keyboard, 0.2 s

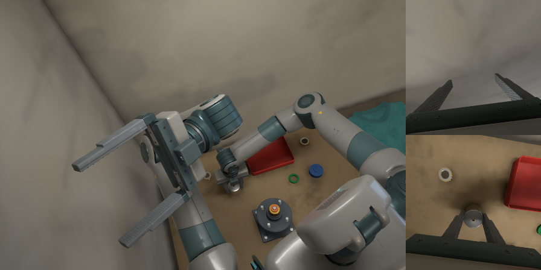R -82 1337 559, 0 100 0, 97 0 26, 51. L -212 433 169, -62 -30 -73, 25 80 -54, 128. Camera 1379, -14 84 53, 99 16 0

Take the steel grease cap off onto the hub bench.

R> f1 z11
